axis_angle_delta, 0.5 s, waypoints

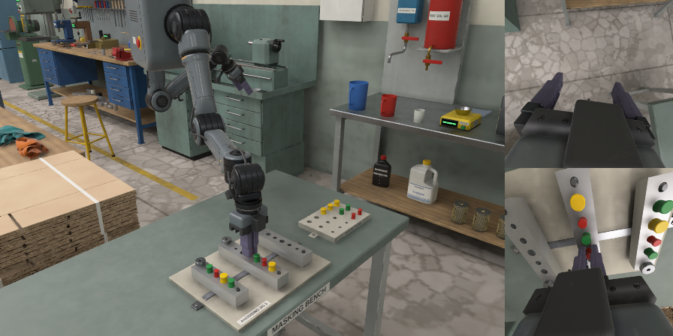R -10 -760 889, 0 0 -100, -95 -32 0, 11. L 430 202 1084, 57 0 -82, 0 -100 0, 94. Base. Camera -405 -1616 1526, 40 83 -39, 90 -44 -2

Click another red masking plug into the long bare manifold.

right position: 0.2 0.9 -2.3; gripper: 0.0
left position: 0.0 0.0 0.0
base: 0.0 0.0 0.0
